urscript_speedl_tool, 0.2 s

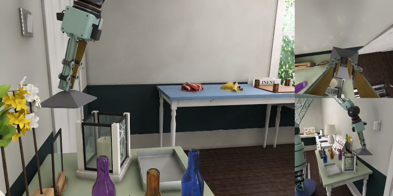R -275 110 767, -33 94 4, 13 1 99, 28. Camera 399, 0 21 98, 100 0 0

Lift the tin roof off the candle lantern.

speedl(in_tool([-0.033, 0.006, 0.163, 0.00, 0.00, 0.00]), a=5)
rq_move(255)
